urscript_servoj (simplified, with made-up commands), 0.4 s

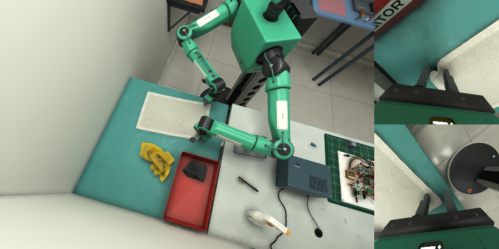R joints 74 -12 -99 97 71 -90 165, 347 193 23, 6 -6 -100, -81 -58 -1, 36. L joints 38 73 -51 114 -106 87 59, 460 424 26, -5 1 -100, 37 -93 -3, 36. Torso joints 634. Base. Camera 709 688 1020, -17 -33 -93, -97 23 10
right: servoj([1.2895, -0.2029, -1.7348, 1.6884, 1.2477, -1.5719, 2.8749])
right: rq_move(171)
left: servoj([0.6592, 1.2672, -0.8929, 1.9907, -1.8543, 1.5260, 1.0222])
left: rq_move(171)
set_torso([0.634])
set_base([0.000, 0.000, 0.0000])

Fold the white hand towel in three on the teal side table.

right: servoj([1.2862, -0.1997, -1.7447, 1.7642, 1.2347, -1.5761, 2.8691])
left: servoj([0.6325, 1.3285, -0.8851, 1.9885, -1.8264, 1.4836, 0.9866])
set_base([0.000, 0.000, -0.0004])
